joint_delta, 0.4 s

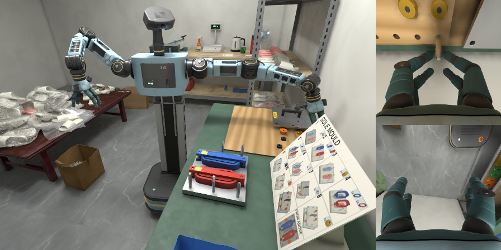R joints 24 132 -21 135 -56 71 112, 302 -359 198, 0 0 -100, 0 100 0, 112, tips 19 -66 131, 19 66 131, -19 66 131, -19 -66 131. L joints 51 92 -62 40 -92 65 121, 264 850 100, 6 37 -93, -99 16 0, 19, tips 19 18 131, 19 -18 131, -19 -17 131, -19 18 131. Torso joints 684. Base. Camera 1237 321 603, -87 -12 -48, -12 99 -3

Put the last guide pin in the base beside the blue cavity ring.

L499500499500502499500489t500494500i500505500m500505500r500495500 B500500500
